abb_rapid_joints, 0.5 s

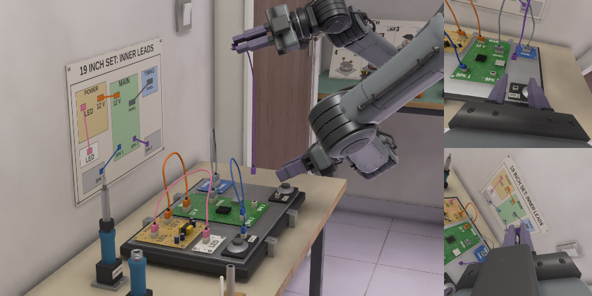R joints 29 33 -41 131 -5 -70 -14, 552 -85 416, 92 23 -33, 39 -36 85, 12. L joints 50 -2 -118 84 61 -80 -126, 448 -121 117, 84 -8 -53, -10 -100 0, 43. Torso joints 468. Base. Camera 169 1344 645, 27 -91 -30, -96 -28 0
T_ROB_R: MoveAbsJ [29.4,32.9,-40.7,130.8,-5.1,-70.3,-13.7], vmax, fine, tool0;
T_ROB_R: g_MoveTo 11.8;
T_ROB_L: MoveAbsJ [49.8,-1.8,-118.4,84.1,60.9,-80.5,-125.6], vmax, fine, tool0;
T_ROB_L: g_MoveTo 42.8;
Set_torso [468.5];
Set_base [0.0,0.0,0.0];

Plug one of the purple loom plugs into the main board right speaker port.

T_ROB_R: MoveAbsJ [30.1,33.1,-41.6,130.7,-4.8,-70.4,-13.2], vmax, fine, tool0;
T_ROB_R: g_MoveTo 0.0;
T_ROB_L: MoveAbsJ [49.9,-1.8,-118.3,84.2,60.9,-80.5,-125.6], vmax, fine, tool0;
Set_base [0.1,-0.1,0.0];
